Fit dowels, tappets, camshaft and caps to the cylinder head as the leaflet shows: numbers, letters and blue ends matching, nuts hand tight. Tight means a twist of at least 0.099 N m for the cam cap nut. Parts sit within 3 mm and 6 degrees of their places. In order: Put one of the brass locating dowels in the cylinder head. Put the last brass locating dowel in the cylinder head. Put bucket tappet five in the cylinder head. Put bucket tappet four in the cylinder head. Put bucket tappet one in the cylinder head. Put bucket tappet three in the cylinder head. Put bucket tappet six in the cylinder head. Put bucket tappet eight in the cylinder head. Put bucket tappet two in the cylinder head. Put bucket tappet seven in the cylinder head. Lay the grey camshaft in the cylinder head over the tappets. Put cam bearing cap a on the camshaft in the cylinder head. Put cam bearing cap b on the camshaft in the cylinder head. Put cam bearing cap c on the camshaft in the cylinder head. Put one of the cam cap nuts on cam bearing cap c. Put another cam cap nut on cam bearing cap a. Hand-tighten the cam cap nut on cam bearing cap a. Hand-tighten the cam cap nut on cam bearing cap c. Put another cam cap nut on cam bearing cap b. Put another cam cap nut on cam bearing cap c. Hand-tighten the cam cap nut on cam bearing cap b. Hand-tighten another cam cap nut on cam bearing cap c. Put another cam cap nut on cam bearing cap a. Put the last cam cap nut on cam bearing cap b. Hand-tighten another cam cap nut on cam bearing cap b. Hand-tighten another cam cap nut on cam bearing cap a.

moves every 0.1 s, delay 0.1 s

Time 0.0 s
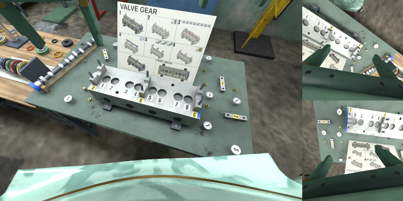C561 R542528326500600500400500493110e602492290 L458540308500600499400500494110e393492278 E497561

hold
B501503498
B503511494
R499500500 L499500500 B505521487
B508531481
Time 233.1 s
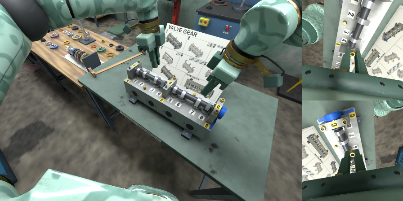C552 R541570319484598512437500422012e611519274 L503574356518598489554500584012e434518320 E512552

R458511534502499500500 L453507522501504501500
R460514532502499501500 L454510521501504501500
R466518526501499501500 L461516517500503500500
R474521520501499500500 L472519513500502500500
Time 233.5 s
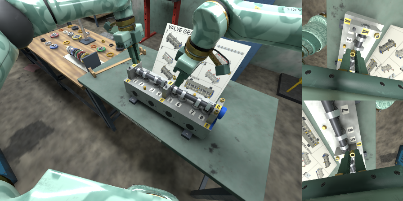C552 R523575333484598512439500421012e593522288 L482577366517598488559500581012e424523319 E512552

R487514511 L485513507
R497505504
hold
hold
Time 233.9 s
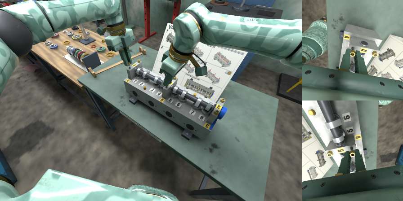C552 R516581339484598513440501420012e585525291 L474583370517598488561500580012e421527319 E512552

L500500499
hold
R500500500 L500501499500501500500e501497500
R500502500 L501503499499501501500
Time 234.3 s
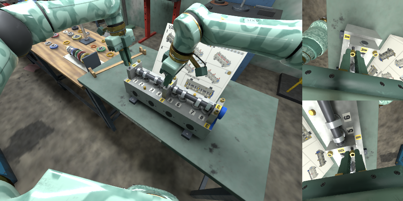C552 R516581339484598513440501420012e585525291 L474583369517598488561500580012e421527319 E512552

R499505501 L502505500
R500506500 L501507500
R500506499 L500506499
R500506499 L500505499
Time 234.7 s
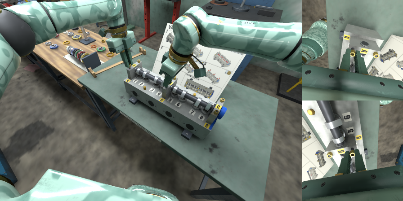C552 R516583339484598513440501420012e585527292 L475585370515598486561501579012e423527319 E512552

R500504499 L500503499
hold
R500500500 L500501499
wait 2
R500500500500500500510
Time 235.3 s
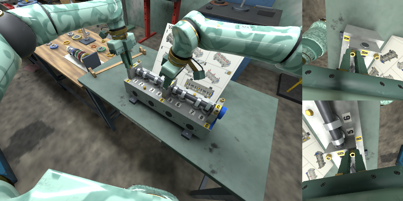C552 R516584339484598513440501420012e585528292 L475586370516598487561501579012e422528320 E512552

hold
hold
hold
R500500499498500498500
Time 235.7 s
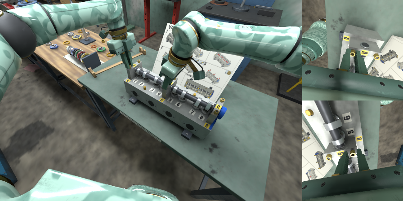C552 R516585339484598513440501420022e585528292 L475586370516598487561501579012e422528319 E512552

R500501499495500493500
R500501500492500490500
R500500500491500489500
R500499499494487491500
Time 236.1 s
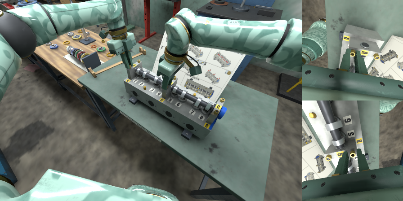C552 R516585339494600504440500420022e579525294 L475586370516598487561501579012e422528319 E512552

R500499499498465496500
R500499500500450499500
R500500500500445500500
R500500499501444500500
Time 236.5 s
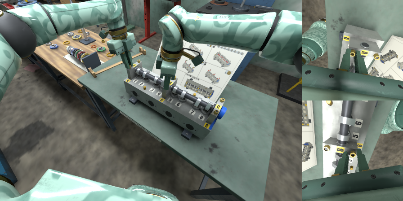C552 R516585339499600500489500401022e572522294 L475586370516598487561501579012e422528320 E512552

R500499499501443500500
R501499500501443500500
R500499500500444500500
R500500500500444500500
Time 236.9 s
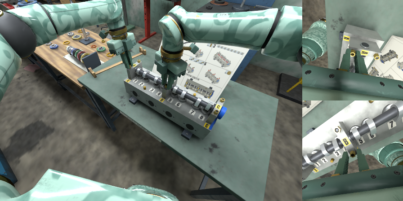C552 R516585339499600500567501426022e572520294 L475586370516598487561501579012e422528319 E512552

R500500499500444500500
R500499499501444500500
R500499500501443500500
R500500500500444500500
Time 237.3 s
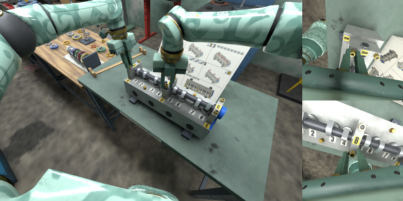C552 R516585339499600500600501500022e571519294 L475586370516598487561501579012e422528319 E512552

R500500500500444500500
R500499499500444500500
R500499499501443500500
R500499500501444500500 L500501499500500500510
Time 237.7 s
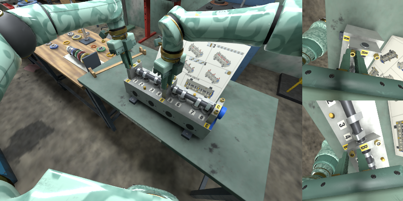C552 R516585339500600500567500574022e571517294 L475586370516598487561501579012e422528319 E512552

R500499500500444500500
R499500500500444500500 L500501499502500503500
R500500499500444500500 L500500500505500507500
R500499499500456500500 L500499500508500510500
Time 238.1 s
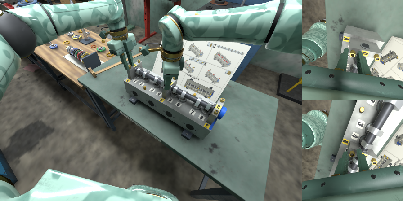C552 R516585339500600500490500599022e571516293 L475587369513599489561501579022e422527319 E512552

R500499499500478500500 L500499499509500511500
R500500499500494500478 L500500499506489509500
L500499500503468504500
R500499500500513500500 L500499500501453501500
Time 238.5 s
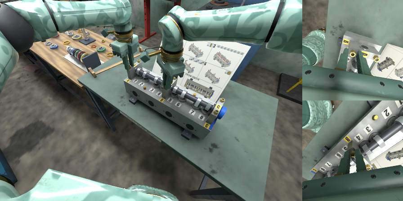C552 R516585339500600500460500592012e570516293 L475587370500600499551501586022e424524319 E512552

R500499500500534500500 L500499499500448500500e504485498
R500499500500548500500 L500500499500447500500
R500499500500553500500 L500499500500447500500
R500499500500554500500 L500499500500447499500
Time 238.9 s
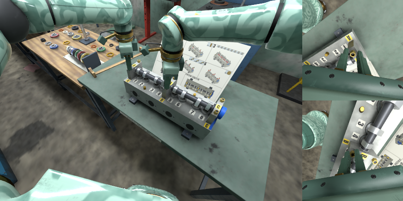C552 R516585339500600500511500599012e570516294 L475587370499600500476500597022e425519319 E512552

R500499500500554500500 L500499499500447499500e502493499
R500499500500554500500 L500499499500448500500e500500500
R500499500500554500500 L500500499500448500500
R500499500500554500500 L500500500500447500500e500501500
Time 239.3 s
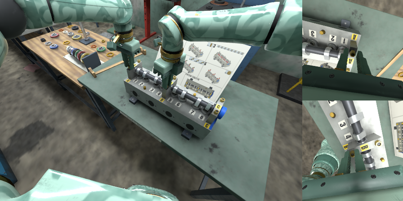C552 R516585339500600500580500561012e571517294 L475587369499600500415500552022e426516318 E512552

R500499500500554500500 L501499500500447500500
R500499500500554500500 L500500499500447499500e501500501
R500499500500554500500 L500500499500447499500e498501500
R500499500500554500500 L499499500500447500500e500500500
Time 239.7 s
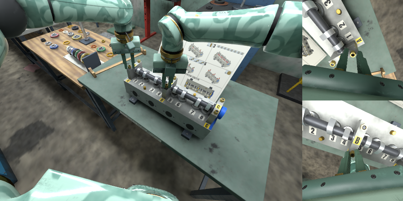C552 R516585339500600500599501485012e571518294 L475587370500600500403499476022e427516318 E512552

R500499500500554500500 L500499500500448500500e499502500
R501499500500553500500 L501499499500459500500
R501499500500554500500 L500500499500480500500
R501499500500554500500 L500499500500495500478
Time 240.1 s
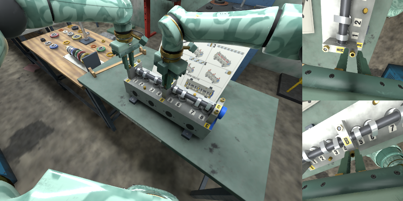C552 R516585339500600500558500419012e572519294 L475587369499600499438499422022e427516318 E512552

R501499500500554500500
R501499500500554500500 L500500499500512500500
R501499500500554500500 L500500499500533500500
R501499500499554500500 L500500499500548500500
